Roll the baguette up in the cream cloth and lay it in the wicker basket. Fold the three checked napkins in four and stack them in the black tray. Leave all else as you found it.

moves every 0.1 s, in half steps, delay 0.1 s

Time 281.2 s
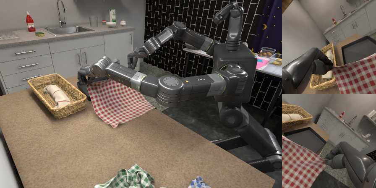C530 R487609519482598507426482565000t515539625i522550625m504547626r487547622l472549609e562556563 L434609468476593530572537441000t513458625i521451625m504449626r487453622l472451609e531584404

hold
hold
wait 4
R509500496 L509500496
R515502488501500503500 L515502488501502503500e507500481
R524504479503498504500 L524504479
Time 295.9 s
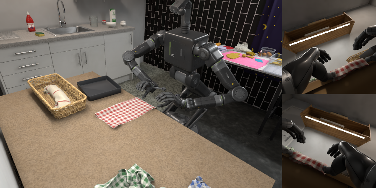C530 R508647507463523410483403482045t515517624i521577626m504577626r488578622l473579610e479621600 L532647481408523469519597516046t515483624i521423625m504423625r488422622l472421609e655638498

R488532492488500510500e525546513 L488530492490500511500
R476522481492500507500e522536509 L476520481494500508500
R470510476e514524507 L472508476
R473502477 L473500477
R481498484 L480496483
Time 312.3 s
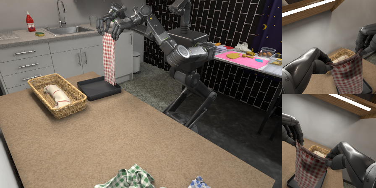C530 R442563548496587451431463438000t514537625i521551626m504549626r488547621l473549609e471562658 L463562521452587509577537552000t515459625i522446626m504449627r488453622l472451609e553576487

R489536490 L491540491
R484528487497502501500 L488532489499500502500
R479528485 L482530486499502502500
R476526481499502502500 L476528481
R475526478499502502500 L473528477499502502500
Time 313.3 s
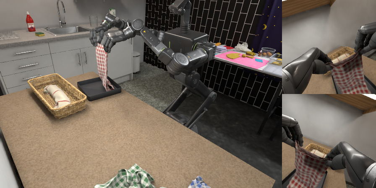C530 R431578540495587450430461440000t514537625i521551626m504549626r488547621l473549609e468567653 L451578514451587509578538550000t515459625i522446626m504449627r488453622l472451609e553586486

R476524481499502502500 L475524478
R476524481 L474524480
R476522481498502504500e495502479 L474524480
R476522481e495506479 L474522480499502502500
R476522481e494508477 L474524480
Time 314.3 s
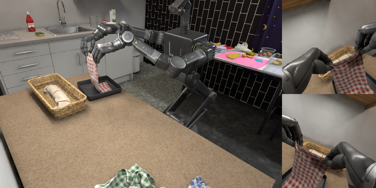C530 R417591530492586449430459442000t514537625i521551626m504549626r488547621l473549609e465572643 L437591503449586509578541548000t515459625i522446626m504449627r488453622l472451609e551592489

R476522481498500504500 L474524480501502503500
R476522481498500504500 L474524480498500504500
R476524481 L476526481
R476524481499502502500 L476524481498500504500
R476522481498500504500 L477524479
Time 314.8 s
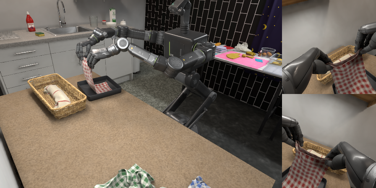C530 R410598525491585448430457443000t514537625i521551626m504549626r488547621l473549609e464575637 L430597499448585509577543547000t515459625i522446626m504449627r488453622l472451609e548594492

R478524482498500504500 L476524481498500504500
R476522481 L476524481
R476526481498502504500e499512466 L474524480498500504500
R476524481 L476524481
R477524484 L476524481498498504500e484486523
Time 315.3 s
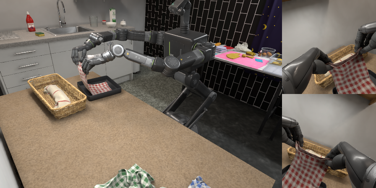C530 R403604521488584447431455443000t514537625i521551626m504549626r488547621l473549609e463579630 L423604494446584508577545546000t515459625i522446626m504449627r488453622l472451609e545594497

R480520485499500502500 L479522485e485482526
R482516486 L483518485498500504500e483482525
R490510488 L489512490e486488522
R495508493499500502500 L496506491e490490515
R500502496
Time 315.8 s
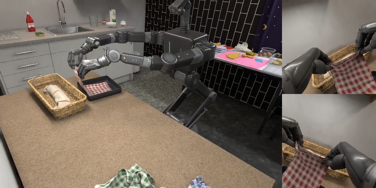C530 R398609517488584446431454444000t514537625i521551626m504549626r488547621l473549609e464582623 L418609490445583507576546545000t515459625i522446626m504449627r488453622l472451609e542591502

hold
hold
hold
L504498500
hold
hold
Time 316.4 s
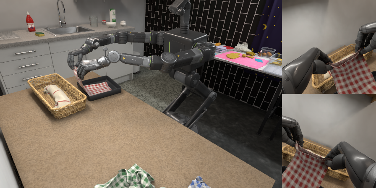C530 R398609517488583446432453444000t514537625i521551626m504549626r488547621l473549609e464583622 L417610490445583507576546546000t515459625i522446626m504449627r488453622l472451609e541591503

hold
hold
R511500505 L512498504
R518504509 L520502510500498500500e514506478
R528508516 L528508515e523508464
R534510517 L535512520e526512462
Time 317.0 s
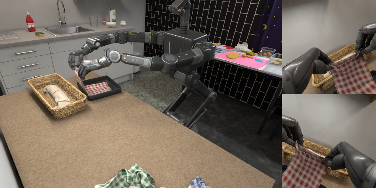C530 R399610518487583446431453444000t514537625i521551626m504549626r488547621l473549609e464583624 L419610491445583507576546546000t515459625i522446626m504449627r488453622l472451609e542591500

R538512522501500498500 L538514522501500498500
R540516523 L539516525
R539518525 L539518525501500498500
R539520525501498498500 L538520526
R539520525 L537520524501500498500
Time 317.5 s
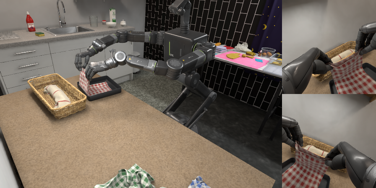C530 R408614524488584446431454444000t514537625i521551626m504549626r488547621l473549609e463584634 L427615496445584506576546547000t515459625i522446626m504449627r488453622l472451609e550596491

R539522525 L537522524
R537522524501500498500 L537522524503500499500
R538524522e503512529 L536524525
R538524522501500498500 L536524523501500498500
R536526523 L534524522
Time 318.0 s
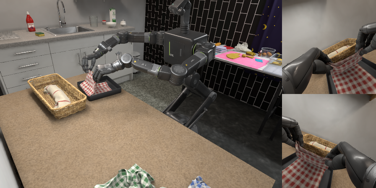C530 R416621530489584447431455443000t514537625i521551626m504549626r488547621l473549609e464588643 L436621503446584507576545548000t515459625i522446626m504449627r488453622l472451609e555603487

R534526522501500498500 L534526522501502498500
R534526522 L534526522501502498500
R535526520501498498500 L534528522
R532528521 L532526521501500498500
R529526517501500498500 L528526519
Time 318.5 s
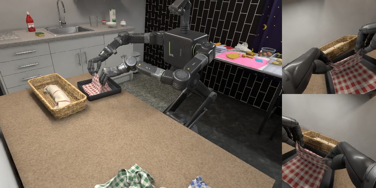C530 R424628535490584447430456443000t514537625i521551626m504549626r488547621l473549609e466592650 L444628508447585508577544547000t515459625i522446626m504449627r488453622l472451609e560609485

R526524515503500499500 L523522516501500498500
R520516510 L519518512
R512510506 L512510506
R507504504 L508504502
hold
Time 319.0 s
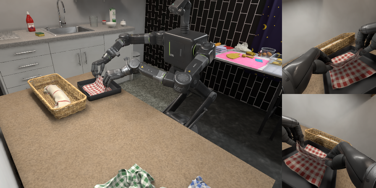C530 R429632538491585448430457443000t514538625i521551626m504549626r488547621l473549609e467596654 L448632511448585508577543547000t515459625i522446626m504449627r488453622l472451609e563614484

hold
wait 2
R506500501499502502500 L504500502499500502500
R510504503498502504500 L507506504498502504500
R515512506495504506500 L512514504496504507500
R519516507494504508500 L514516503495504509500
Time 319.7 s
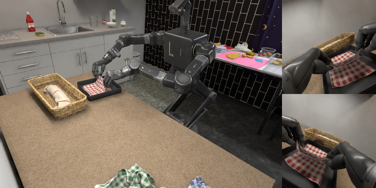C530 R429634539489584448430456444000t514538625i521551626m504549626r488547621l473549609e467597655 L448634512447584508577544546000t515459625i522446626m504449627r488453622l472451609e564615484

R520520508494504508500 L516520504495504509500
R520518508494504508500 L515518506495506511500
R520520508493506510500 L514520503495506511500
R520520508493506510500 L514520503495506511500
R519516507494504508500 L514518503495504509500
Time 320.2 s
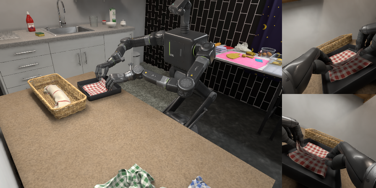C530 R433639541481580443431448449000t514537625i521551626m504549626r488547621l473549609e470605658 L451639512441580507575552541000t515459625i522446626m504449627r488453622l472451609e569621484

R514512507495504506500e508518506 L513516505496504507500
R511510505497502505500 L509516505
R507506504498502504500 L507516504501502503500
R504502502
hold
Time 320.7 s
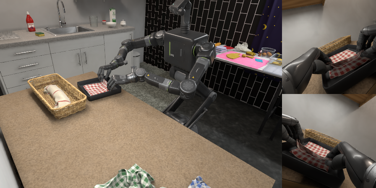C530 R436642542476577441433443453000t514537625i521551626m504549626r488547621l473549609e472610660 L453640513436577505573558537000t515459625i522446626m504449627r488453622l472448610e572624484

hold
R503496499499500502500t502518494i499489496 Lt502484495i499510497m500508497
Rt502513496i500491497m500495498 Lt501489497i499507498m500506497
Rt502511497i500492498
hold
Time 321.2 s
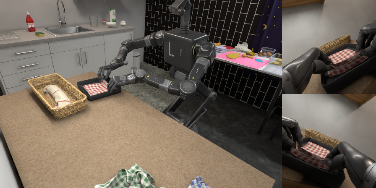C530 R436642542475577441433442453000t514537625i522550626m503549627r488547621l473549609e473611660 L453642513437577506573557538000t514459626i522446626m503450627r488453622l471451609e573626484

Lm501506497
Rt502513496i499493497
L500498500
Ri499493497
Rt502515495
Ri499493497
hold
Rt502516495
Rm501495497
Rt502514496i499495498m501497498r499501500l499502500 Lt501490497i499505498m501504497r499498500l501498500
R500498500t501504498i499504501m501506499r499508501l498508501 L503500499499500502500t501500498i500498499m501496498r499493501l499492501
Rt501494499i500514502m500513500r500516501l498515501 Lt501511499i500489500m501487499r499484500l500482501
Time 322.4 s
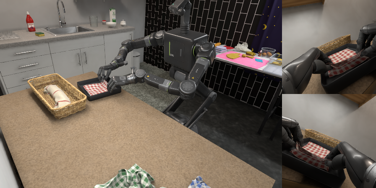C530 R436642542475577441433443453000t514536625i522549625m504549626r487548621l473550609e473611660 L453642513437577506573557538000t514459626i521446626m503449627r487453622l471450609e572626484

Rt501490499i500515501m500516500r499519501l500515500 Lt501515499i500488499r500482500l501482500
R502496501t501489500i500518500m500512500r501512500 Li500489500m500488500r501490499l503486499
Rt500494500i499507498m500507499l501506499 Li500495500r501493500l504494499
Ri500505499l500504499 L504496500l502497499
R506496501r500501499 L506496501l500500499
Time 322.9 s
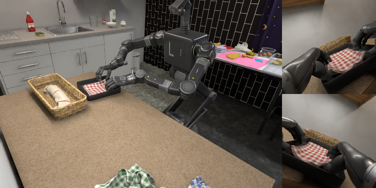C530 R435642542475577441433443453025t515526624i521565626m504566625r488567622l472568609e473611660 L453642513436577506573558537026t515474624i521433626m504433626r488434622l473429609e573626484

R510494503 L508494502l499501500
R512492506t500501500l500501500 L511492505e503494495
R516488508 L516488508e505492494
R520484510 L520482510
R521476511t500499500 L522476509
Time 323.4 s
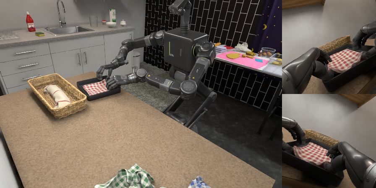C530 R437640543475577441433442453025t515527624i521567626m504567625r488568621l472570609e473610662 L455640514436577506573558537027t515474624i521433626m504433626r488432622l472430609e574625483

R520466513 L523468507
R515454514t500498500 L521454502
R508442515t500499500 L521442499
R502436519 L518436491e501462476
R496432516 L516436486
